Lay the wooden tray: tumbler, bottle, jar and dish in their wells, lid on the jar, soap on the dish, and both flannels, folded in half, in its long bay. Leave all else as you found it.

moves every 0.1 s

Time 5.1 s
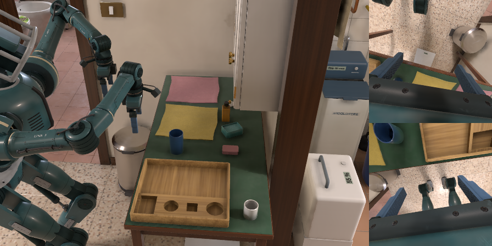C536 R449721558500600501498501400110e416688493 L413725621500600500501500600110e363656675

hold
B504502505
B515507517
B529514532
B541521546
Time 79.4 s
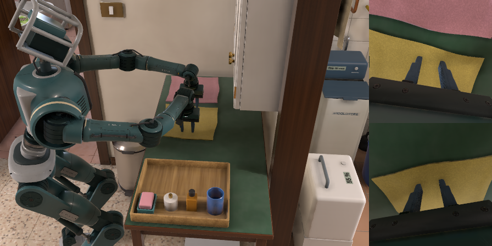C536 R496774614503598521401500514036e463716534 L503774661503598521599500486036e428713667

L500500499
L500500499
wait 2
R498503501500501500500 L500503500500501500500
R495508502500503500500 L500509501500503500500
R494512503499503500500 L500512502500503500500
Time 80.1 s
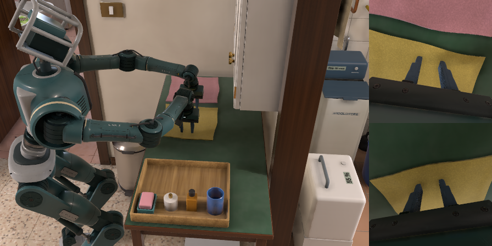C536 R495775615503598521401500516036e463717534 L503776661503598520599500484036e428713667

R497512502499502500500 L500512502500502500500
R499509501500501500500 L500509501
R499507501 L500507501
R499506500500500500490 L500507500500500501490
R499506499500500501490 L500507499500500501490
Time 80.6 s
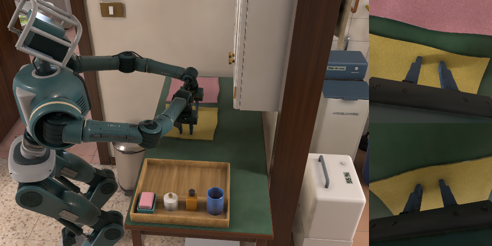C536 R494777615504598521402501517036e462718535 L503778662504598521598500483034e428715667

R499506499500500501490 L499506499500500501490
R501506498500500500490 L499506500500500501490
R501505498500500500490 L499506500500500501490
R501505498499500500491 L499506500500500500491
R501505498499500500491 L499506500500500500492
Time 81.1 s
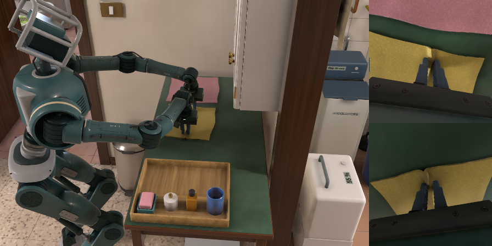C536 R494777615504598521401500517010e462718534 L503778661504598521598499483008e428715667

R501505499499500500495 L499505501500500501500
R501502499 L499503501
R501498499 L499498501
R501493500 L499493501
R501487501 L500487501
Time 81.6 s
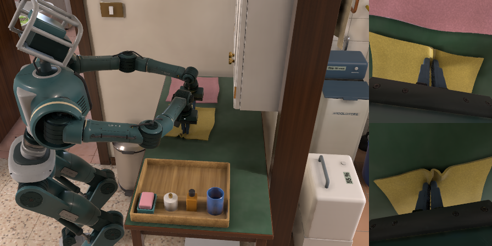C536 R494776615504598520401500517005e463718534 L503777661504598521598500482006e428714667

R500488501500500500490 L500488501500500500495
R500494500 L500494501
hold
hold
hold
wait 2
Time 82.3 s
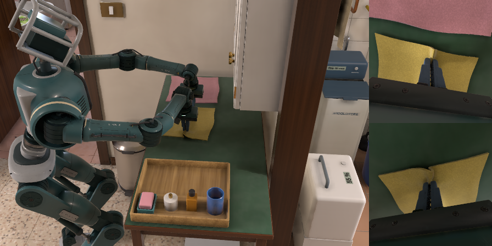C536 R494773615504598521401500517004e463716534 L503774662504598520598500482004e428713668

R500490500 L500490500
R500479500 L500478500
R500468499500501500500 L500466501
R500462500 L499460501
R500455500 L499455501
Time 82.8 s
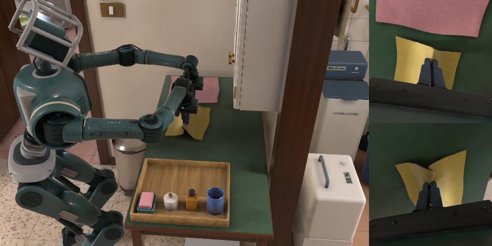C536 R494761615504598521402500518004e464710533 L503761662504598520598500482004e428706670

R498453499 L499453500
R495453496500503501500 L500452496501503500500
R490457493500507501500 L500456490501506500500
R482471487500512500500 L499470482500511500500
R475486483499516500500 L499485476500516500500
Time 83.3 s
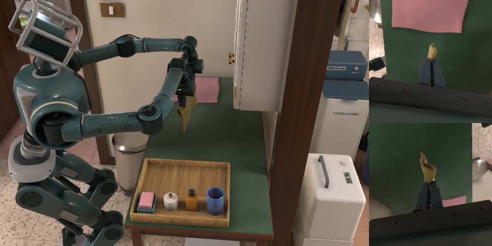C536 R490739612506598521404500527004e465699530 L502739657506598520597500474004e428695669

R472494482499518500500 L499493472500518500500
R471494482500518501500 L499495469500519500500
R471495483500519501500 L498495468500519500500
R472495484500519500500 L497495468500519500500
R473495485500518500500 L497495468500518500500
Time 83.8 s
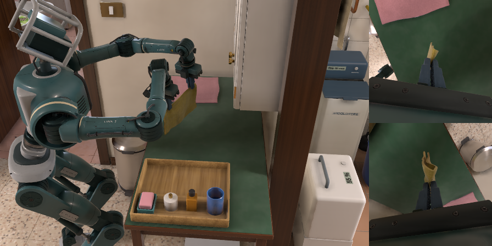C536 R475735602512598517418500557004e465698519 L502735641512598517582500443004e429694666

R473494486500518501500 L496495467500518500500
R474494486499519501500 L496494465500519500500
R475495488499519500500 L495494465500518500500
R478495489500517500500 L495495468500517500500
R481496491500515500500 L495496472500515500500
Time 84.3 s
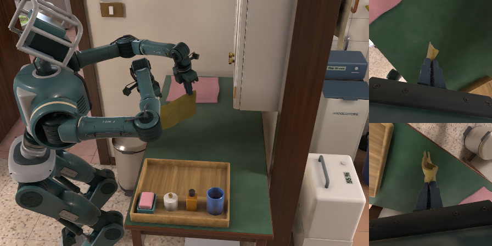C536 R462732595517598513441500580004e464695515 L500733623517598513560500420004e431693661

R486497493500512501500 L496497478500511500500
R490498496500508501500 L497498484500508500500
R495499497500504500500 L498499492
L499500497499502500500
hold
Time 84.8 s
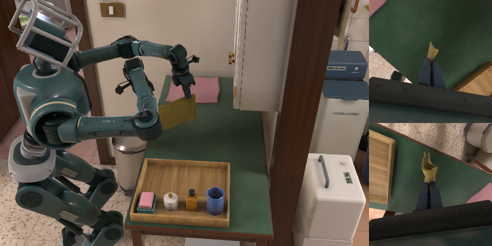C536 R457732593518598510451500587004e464694515 L498731616519598510549500413004e432692659

hold
hold
hold
B501500497
B503500488
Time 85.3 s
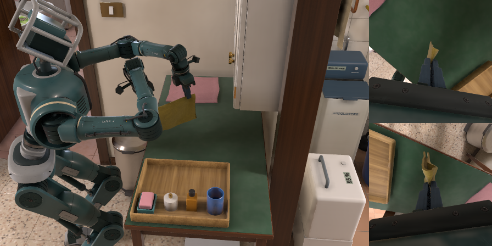C536 R457732593518598510451500587004e464694515 L498732616519598510549499413004e432692659

B506500475
B509500461
B513500449
B515499440
B517499432
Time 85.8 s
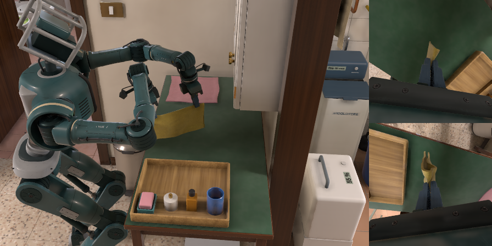C536 R464732579520598507465500594004e459694501 L508732596520598507535499406003e449692648

B518499427
B519500424
B519499424
B518499426
B517499431
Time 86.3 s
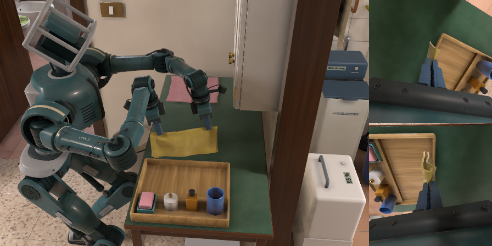C536 R471732552521598502492500600004e444694478 L518732556521598501508500400003e476692622

B515500438
B513500447
B510500458
B507500471
B504500484
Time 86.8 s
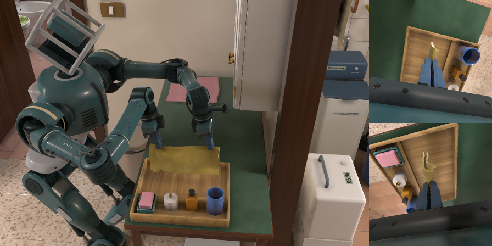C536 R471732534521598498510500599004e432694466 L518732529521598498490500400003e488692602

hold
hold
hold
hold
hold
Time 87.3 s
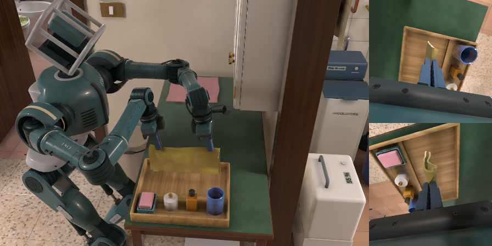C536 R471732533521598498511500599004e431694466 L518732528521598497489499401003e489692601

hold
hold
R498506492 L498506492
R496513483 L497513483
R494520475 L495520475
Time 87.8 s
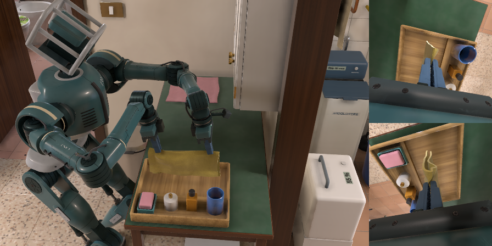C536 R470734530521598498511500599004e429696463 L517734524521598497489499401003e488694598

R494524474 L495523474
R496528483499500501500 L496528483499500500500
R499530496497500501500 L499530495498500500500
R501529511494500501500 L502530510494500501500
R502527520491500501500 L503527521491500501500
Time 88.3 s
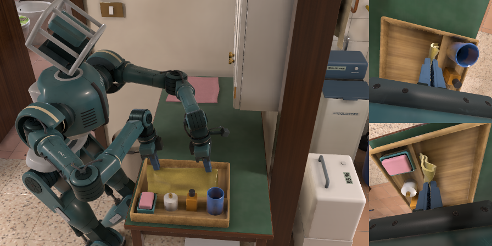C536 R469749524520598494511504599004e426703460 L516749519520598494490496401003e487701595

R503526525489500501500 L503525526489500501500
R503525526489500501500 L503524526489501501500
R503524526489500501500 L503525526489501502500
R503524526489500501500e527499540 L503525526489500502500
R503523525490500501500e524494541 L503524525489500502500
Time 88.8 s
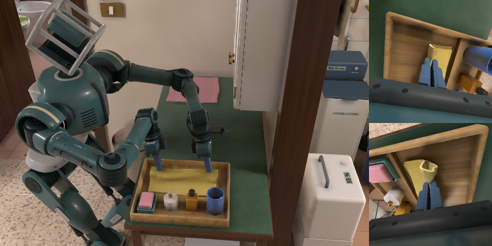C536 R470762538518595475510524597004e441706479 L517762533518595475490476403003e492713620

R503521523490500501500e520497540 L503521524490500501500
R503517520491500501500e516497537 L503517520491500501500
R502513516492500501500e512493532 L502513515492500501500
R502509512493500500500e509495528 L501510512492500501500
R501506510494499500518e506499522 L501507510493500501518
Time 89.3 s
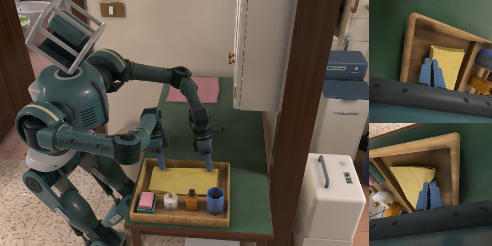C536 R471771548517590460510539592004e449703497 L518771542517590460490461409003e489719637

R500504506496500501500e503502512 L501504506
Re501501504
R500500500500500500500
L500500500
hold
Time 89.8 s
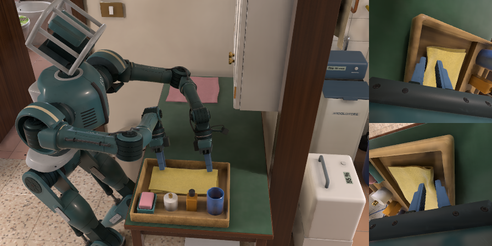C536 R471772549516589457510542590022e449704501 L518772544516589457490458410021e488721640

hold
hold
hold
L500501501
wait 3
R500491503e502487504 L500490503
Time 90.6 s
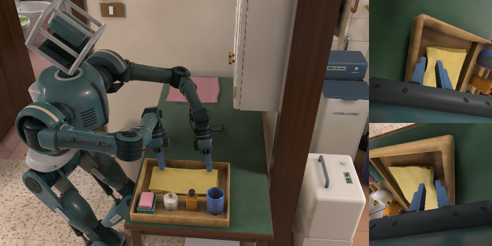C536 R471772549516589457510542590022e449704501 L518772544516589457490458410021e488721640

R501481506e502476508 L501481507e501496503
R501474509e501476508 L501474510e501489509
R500474511501498500500 L501475513501498500500
R495480515505493501500 L503480523504493501500
R491489519510487501514 L505489535508487503514
